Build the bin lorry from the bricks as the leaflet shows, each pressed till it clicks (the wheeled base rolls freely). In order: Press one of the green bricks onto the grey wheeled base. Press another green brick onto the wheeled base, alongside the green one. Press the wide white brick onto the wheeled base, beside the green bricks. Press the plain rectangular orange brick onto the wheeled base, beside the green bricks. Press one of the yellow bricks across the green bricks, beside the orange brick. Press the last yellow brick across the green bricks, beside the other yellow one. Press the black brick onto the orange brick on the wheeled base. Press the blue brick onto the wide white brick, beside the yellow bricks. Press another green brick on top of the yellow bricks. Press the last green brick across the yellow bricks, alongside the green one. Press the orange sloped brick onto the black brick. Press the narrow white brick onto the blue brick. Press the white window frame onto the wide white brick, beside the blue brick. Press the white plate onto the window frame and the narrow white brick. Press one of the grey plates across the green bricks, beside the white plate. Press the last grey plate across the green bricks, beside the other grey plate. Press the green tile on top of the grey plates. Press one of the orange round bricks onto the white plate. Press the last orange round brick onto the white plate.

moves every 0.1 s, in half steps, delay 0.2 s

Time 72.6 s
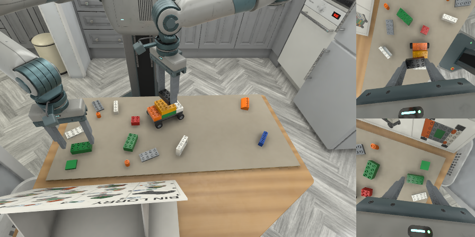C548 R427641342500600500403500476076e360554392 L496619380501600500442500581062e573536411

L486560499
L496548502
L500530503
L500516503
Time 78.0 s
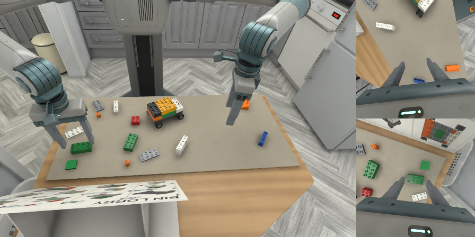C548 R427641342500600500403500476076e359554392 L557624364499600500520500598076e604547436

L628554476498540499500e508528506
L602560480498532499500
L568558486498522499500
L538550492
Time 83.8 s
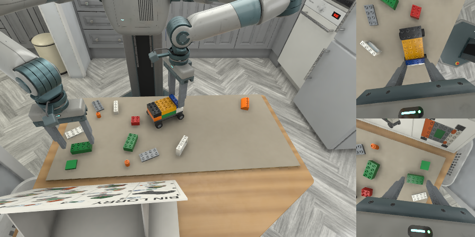C548 R427641342500600500403500476076e360554392 L508633391500600500450500586062e586545418

L499508502
L500518503
L500526503
L502524501
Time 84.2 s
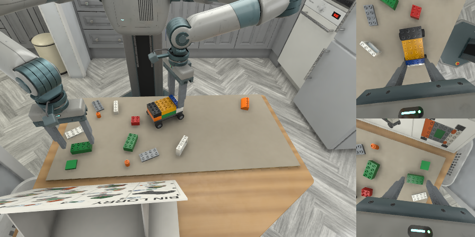C548 R427641342500600500403500476076e360554392 L507634391500600500450500586062e585545418

L502518501
L503508503
L503498503
L503496503
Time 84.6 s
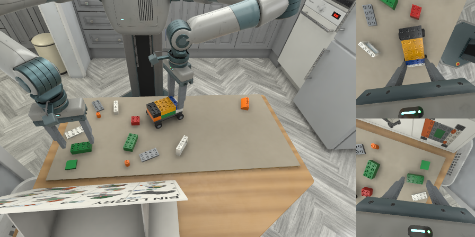C548 R427641343500600500403500476076e360554392 L507635391499600500450500586062e586547417

hold
hold
hold
hold
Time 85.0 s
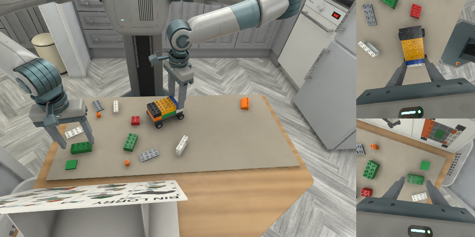C548 R427641342500600500403500476076e360554392 L508635391500600500450500587062e586546417

hold
R500508503
R502516504
R502530504
R500536503
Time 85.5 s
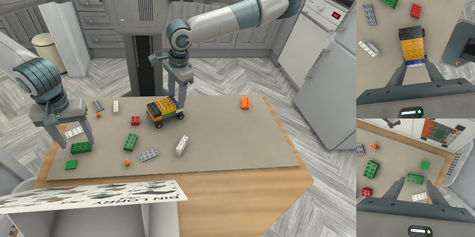C548 R427641342500600500403500476076e360554392 L508635391500600500450500586062e585546417

R499530502
R499516502499500502460 L499498502500500500511
R502504501499500502460
R502500501500500500460
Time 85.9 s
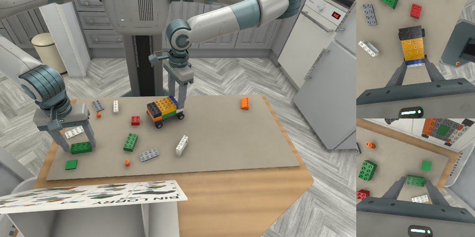C548 R427647343500600500403500476076e360557391 L508635391500600500450500586062e585546417

R502500501500500500490
R500496503500500500490 L500496503
R503474505500500500490 L500478503
R515446510500498500500 L505460504
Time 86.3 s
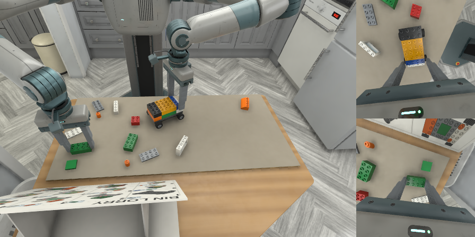C548 R427647343500600500403500476062e360558391 L507635391500600500450500586073e585546417

R544412526500494500500 L523446506500506500500
R575394544500490500500 L550444512500514500503
R613396564500488500500 L593452519500526500500e571480571
R637410576500486500500 L631464527500536500500
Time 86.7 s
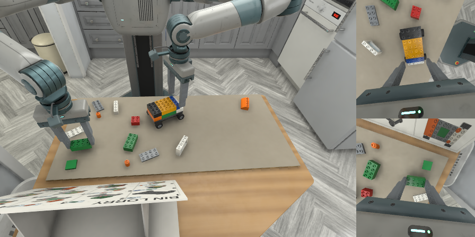C548 R429641344500600500403500476062e361554391 L508630391500600500450500587073e587544419

R653434584500484500500e608458475 L657478533500544500500
R662452589500482500500e620464477 L667488536500548500500
R664468590500480500500 L670498536501548498500
R664480593501480498500 L670506536501548498500
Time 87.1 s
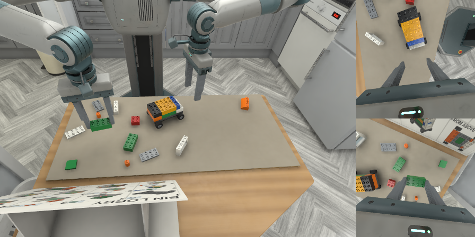C548 R449626354500600500405500468062e372545388 L526624394500600500466500594076e601542433

R659492590501480498500 L670518536501548498500
R652502586501482498500 L667528536500548497500e560542632
R632514575501484498500 L657540536500546497500e547540622
R610522565501488498500 L642550531500542497500
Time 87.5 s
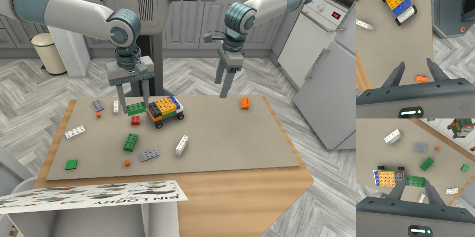C548 R476622369500600500409499458062e394542385 L554624400499600500493500600076e617548457

R575528544500492497500 L615558524500534497500
R547528528 L584562517500524497500
R523520513498498499500 L552556512500516497500
R509512508 L526544509
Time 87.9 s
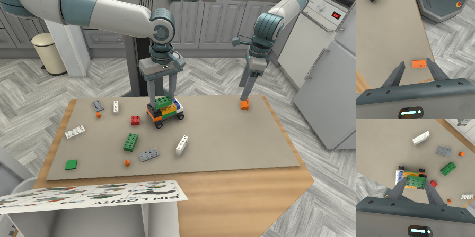C548 R496625380499600500413500451062e412544386 L579632405499600500517500599076e624555476

L510528503
hold
L499504502
hold
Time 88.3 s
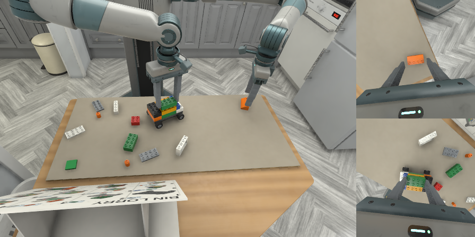C548 R499628381500600500413500450062e415546386 L586641406500600500524500597076e625558480

hold
hold
hold
hold
L497496500
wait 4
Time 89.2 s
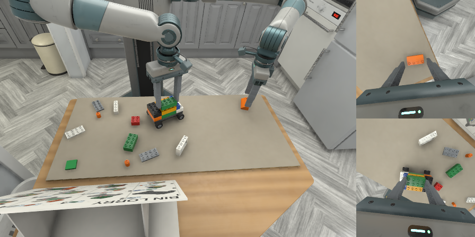C548 R499628381500600500413500450062e415546386 L586641406500600500524500597076e625558480

hold
hold
R496500502
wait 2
R499502502
R499508502
R499524502
R499538502
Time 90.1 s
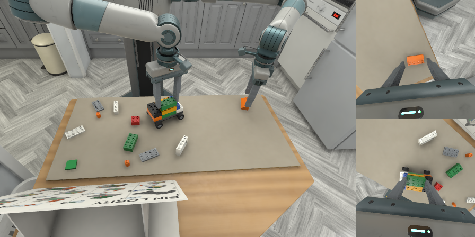C548 R499629381500600500413500450062e415546386 L586641406500600500524500597076e625558480

R496540502
R496534502
R494518501 L498500499
R494504501
